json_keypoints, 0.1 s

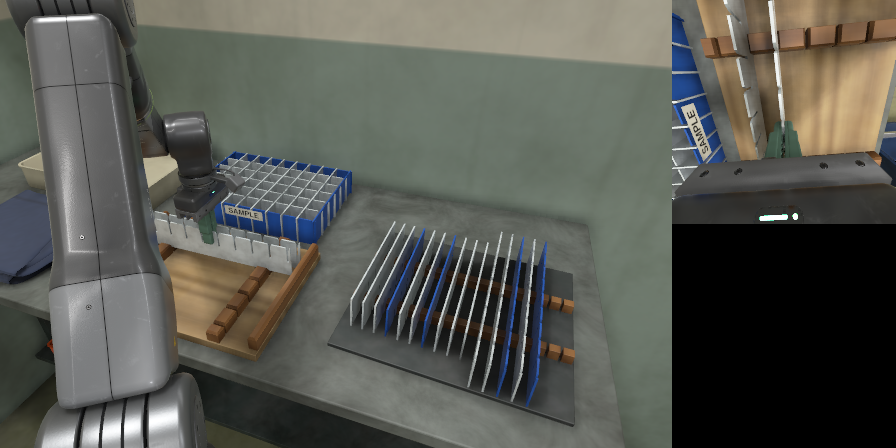R 542 266 86, 0 -1 -100, -100 0 0, 2. Base. Camera -76 -238 630, 78 29 -56, 35 -94 0
{"arm": {"points": [542.3, 266.4, 206.3, 553.0, 265.7, 86.3, 530.7, 265.6, 86.3]}, "base": [0.0, 0.0, 0.000]}

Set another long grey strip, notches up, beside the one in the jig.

{"arm": {"points": [542.2, 265.9, 193.9, 552.1, 265.2, 73.9, 531.7, 265.2, 74.0]}, "base": [-0.1, 0.1, 0.000]}
